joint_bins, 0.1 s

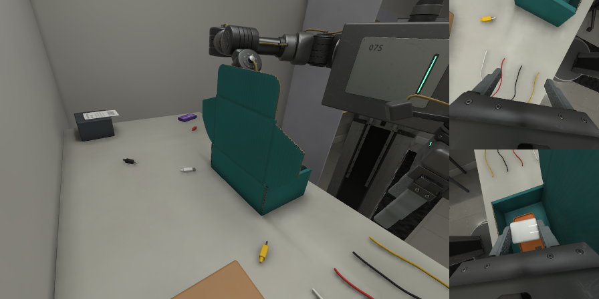R joints 90 44 -88 115 -55 5 -96, 512 -130 931, 13 59 -80, 98 -21 0, 53. L joints 115 29 -118 105 -55 20 -98, 529 159 943, 1 -24 -97, -100 -6 0, 90. Torso joints 663. Base. Camera 914 166 1159, -59 -66 -47, -76 64 6

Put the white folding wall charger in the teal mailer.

128 124 128 125 128 131 125 100 128 128 128 128 128 128 128 209 128 128 128 128
